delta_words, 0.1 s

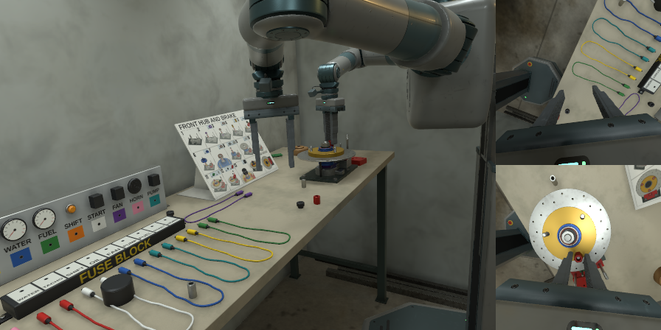R 306 267 1354, 0 100 0, -38 0 93, 28. L 48 210 836, 0 100 0, -100 0 -1, 70. Base. Camera 394, -2 24 97, 100 9 0

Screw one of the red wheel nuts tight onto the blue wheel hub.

R right 0 ccw 34 L right 0 tipaway 0 B500500500
